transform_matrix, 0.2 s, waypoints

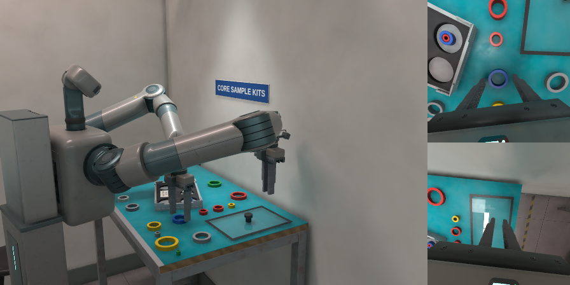R 600 -389 129, 0 0 -100, -26 -96 0, 22. L 362 -158 29, 0 0 -100, 0 -100 0, 79. Camera -435 -1243 612, 65 73 -22, 74 -67 -1
right matrix: 0.964 -0.264 0.004 0.600 -0.264 -0.964 0.000 -0.389 0.004 -0.001 -1.000 0.129; gripper: 0.022
left matrix: 1.000 0.000 0.001 0.362 0.000 -1.000 0.004 -0.158 0.001 -0.004 -1.000 0.029; gripper: 0.079

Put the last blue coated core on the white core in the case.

left matrix: 1.000 -0.007 0.000 0.362 -0.007 -1.000 -0.002 -0.158 0.000 0.002 -1.000 0.022
